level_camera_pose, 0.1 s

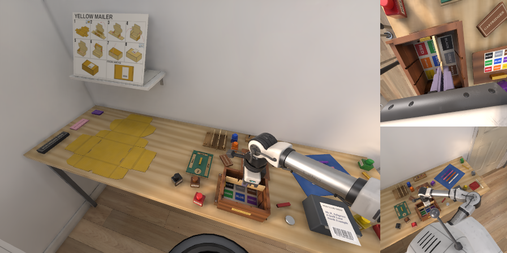R 222 559 298, 0 100 0, 29 0 96, 3. Base. Camera 655, 0 65 76, 100 0 0
R556640324500600500529500596003 B500500500

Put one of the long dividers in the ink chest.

R556640324500600500529500596000
